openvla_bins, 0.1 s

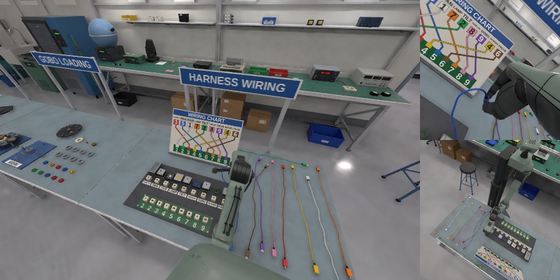R 134 146 779, 7 58 81, 25 -80 55, 2, tips 18 40 148, 21 69 150, 8 54 76, -14 52 68. Base. Head -68 42. Camera 1579, 0 -74 -67

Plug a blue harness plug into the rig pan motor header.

128 128 128 128 128 128 0 128 126 129 128 130 129 128 128 128 128 128 128 128 128 128 128 128
